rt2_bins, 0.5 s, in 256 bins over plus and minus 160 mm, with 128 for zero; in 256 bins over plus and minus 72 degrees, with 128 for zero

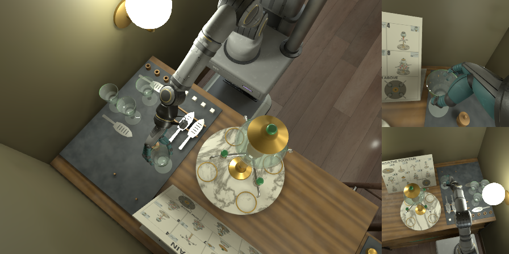R 614 36 146, 28 53 -80, 89 -45 1, 56, tips 13 7 104, 20 78 105, 6 75 105. Base. Camera 729 252 1044, -27 -21 -94, -61 79 0

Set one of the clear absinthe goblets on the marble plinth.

0 113 151 131 129 130 165 124 128 128 128 128 128 128 128 128 128 128 128 128
